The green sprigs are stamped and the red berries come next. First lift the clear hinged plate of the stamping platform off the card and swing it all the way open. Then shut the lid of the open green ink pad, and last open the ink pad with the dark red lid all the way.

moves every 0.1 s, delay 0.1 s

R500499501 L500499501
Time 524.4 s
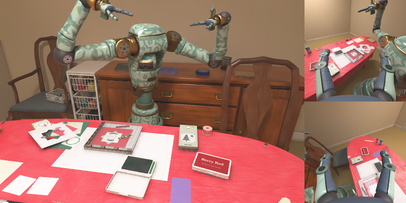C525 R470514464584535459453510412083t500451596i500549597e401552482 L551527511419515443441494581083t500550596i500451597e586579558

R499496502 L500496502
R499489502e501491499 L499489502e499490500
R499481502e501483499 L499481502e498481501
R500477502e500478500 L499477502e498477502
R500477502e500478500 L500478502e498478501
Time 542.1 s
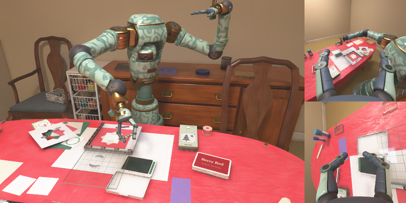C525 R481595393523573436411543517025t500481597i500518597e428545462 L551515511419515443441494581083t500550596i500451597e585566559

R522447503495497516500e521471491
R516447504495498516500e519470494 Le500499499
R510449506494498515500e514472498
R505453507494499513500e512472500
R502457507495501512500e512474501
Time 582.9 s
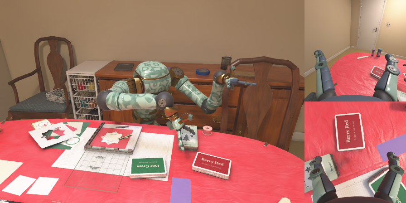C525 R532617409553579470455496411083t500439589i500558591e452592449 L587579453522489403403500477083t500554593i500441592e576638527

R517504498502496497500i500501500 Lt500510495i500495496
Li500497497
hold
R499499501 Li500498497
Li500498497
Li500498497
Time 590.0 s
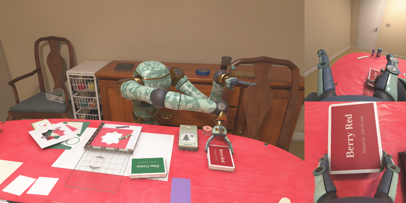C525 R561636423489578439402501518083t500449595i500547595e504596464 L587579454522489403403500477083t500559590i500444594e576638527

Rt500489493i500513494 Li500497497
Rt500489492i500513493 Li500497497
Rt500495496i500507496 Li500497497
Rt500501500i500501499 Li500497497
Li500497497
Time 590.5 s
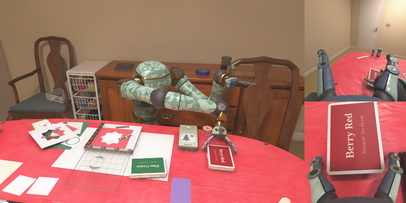C525 R561636422489579439402500517083t500439589i500560590e504596464 L587579454522489403403500477083t500559590i500444594e576638527

Rt500502502 Li500497497
Li500497497
R498496501 Li500497497
R498487501 Li500497497
R498480498499497500500t500508505i500493505 L498500499i500497497
R495480487495487501500t500513506i500488506 L495505494502501500500i500497497
R491484476491475501500t500513505i500487505 L492512488505503500500i500497497
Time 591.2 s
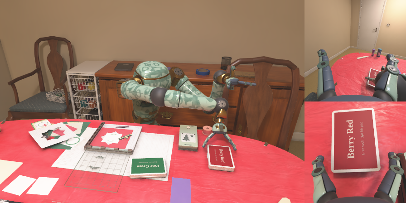C525 R561630421492578437401500513083t500444593i500557592e501592462 L587579453522490403403500478083t500559590i500444594e576638526

R489484470488465501500t500510502i500486503 L488518483507504500500i500497497
R489483471487459502500i500488501 L485523480509505500500i500497497
R489483476485455503500t500503500i500487500 L483527479512506500500i500497497
R488484483484452502500t500502500i500489500 L481531479514508500500i500497497
R486487492484452502500t500509500i500495500 L480533479515509500500i500497497
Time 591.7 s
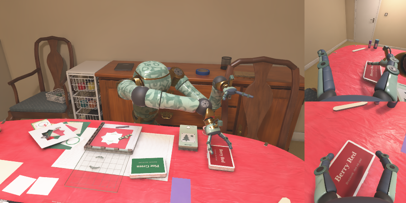C525 R557622407533564430413493452071t500456596i500539597e481589453 L581590444515504401401502486083t500559590i500444594e574638525

R484491499484454502500t500509500i500496500 L480533481515509500500i500497497
R483495504486461502500t500508500i500499500e466500498 L483530486514508501500i500497497e493499492
R483497507489468501500t500501501i500489500e474501500 L485526490512507501500i500497497
R483498509490471501500t500498500i500499500 L486524491512507500500i500497497
R480501511489471502500t500502500 L484526492514507500500i500497497
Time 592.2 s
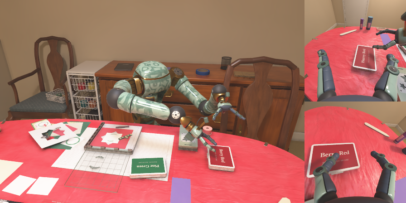C525 R549618407579550463476471408052t500465597i500529597e456591449 L570610433498533406400503503083t500559590i500444594e571637521

R479502512490472502500t500502500i500499500 L483528493515508500500i500497497
R486501509494482501500t500504500i500502500 L485526495513508500500i500497497
R495499504497493500500t500502500 L488521497511507500500i500497497
R500499502 L493511499507504500500i500497497
R501499502 L498503501i500497497
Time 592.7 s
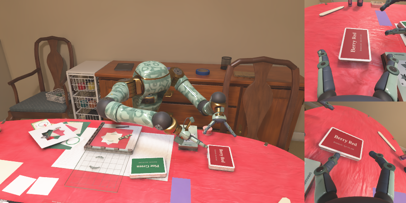C525 R542619410586548484506460409051t500468597i500530597e449599449 L563623430486553416401500517083t500559590i500444594e569636518

Li500497497
Li500497497
Li500497497
Li500497497
Li500497497
R500499503 Li500497497
Li500497497
Li500497497
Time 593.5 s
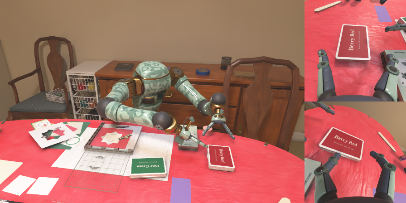C525 R542619411586548484506460409052t500468597i500531597e449599449 L562624430485555418402500517083t500559590i500444594e569635518

Li500497497
Li500497497
Li500497497
Li500497497
Li500497497
Li500497497
Li500497497
Li500497497
Li500497497
Li500497497
Li500497497
Li500497497
Li500497497
Li500497497
Li500497497
Li500497497
Li500497497
Li500497497
Li500497497
Li500497497
Li500497497
Li500497497
Li500497497
Li500497497
Li500497497
Li500497497
Li500497497
Li500497497
Li500497497
Li500497497
Li500497497
Li500497497
Li500497497
Li500497497
Li500497497
Li500497497
Li500497497
R501500502500500499500 L500501501501500500500i500497497
R501507502501500497500 L501508499505500499500i500497497
R501514501502501494500 L501515497507499499500t500499501i500490492
R500517501503501493500 L500519496505499499500i500495496
R499518501503501494500 L500519497t500498501i500496496
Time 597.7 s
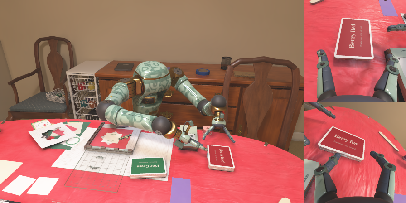C525 R542624411590542485502462407052t500468597i500531597e448604448 L562630428487561422401500516083t500559591i500440592e568635517

R499518501502502495500 L499517498i500499498e493508500
R500516501502502496500 L500514499t500497501i500498497
R501513502 L500510500t500498501i500498497
R502511502 L500507501t500494503i500493495
R503509501 Lt500492503i500496497
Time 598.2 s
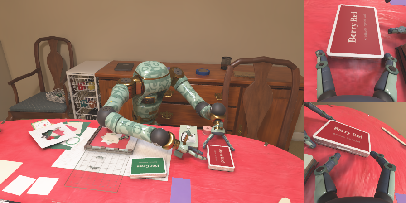C525 R542633410592537485498465406052t500468597i500531597e448611449 L562637427487561422401500517083t500555593i500441592e567638518

R503506501 Lt500492504i500499499
Lt500492503i500504502
R502500501 L500500501t500491504i500507504
R505501500501500500500 Lt500489504i500509505
R508501500 L500501501t500479503i500521507
